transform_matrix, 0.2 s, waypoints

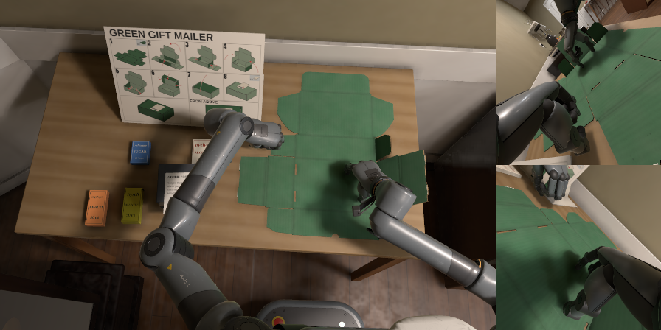R 513 -72 18, 1 1 -100, 96 28 1, 45, tips 17 5 123, 27 88 125, 6 44 75, -13 40 66. L 619 170 33, 16 -13 -98, 0 99 -13, 1, tips 17 -20 107, 23 -32 83, 6 -44 75, -13 -40 67. Base. Camera 124 204 1213, 35 2 -94, 3 -100 -2
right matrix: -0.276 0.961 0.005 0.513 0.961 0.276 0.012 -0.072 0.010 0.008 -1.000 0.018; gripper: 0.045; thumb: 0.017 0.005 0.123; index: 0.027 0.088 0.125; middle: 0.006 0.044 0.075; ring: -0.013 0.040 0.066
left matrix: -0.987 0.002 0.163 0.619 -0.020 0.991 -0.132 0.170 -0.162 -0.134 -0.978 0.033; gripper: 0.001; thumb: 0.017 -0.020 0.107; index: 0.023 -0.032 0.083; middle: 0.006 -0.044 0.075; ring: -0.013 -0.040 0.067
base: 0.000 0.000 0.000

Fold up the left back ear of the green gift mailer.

right matrix: -0.286 0.958 0.019 0.514 0.958 0.286 0.014 -0.072 0.008 0.023 -1.000 0.017; gripper: 0.030; thumb: 0.018 0.009 0.123; index: 0.028 0.089 0.125; ring: -0.013 0.040 0.067
left matrix: -0.987 0.034 0.157 0.619 -0.019 0.947 -0.320 0.165 -0.159 -0.319 -0.934 0.012; gripper: 0.002; thumb: 0.016 -0.020 0.107; index: 0.024 -0.033 0.084; middle: 0.006 -0.044 0.074
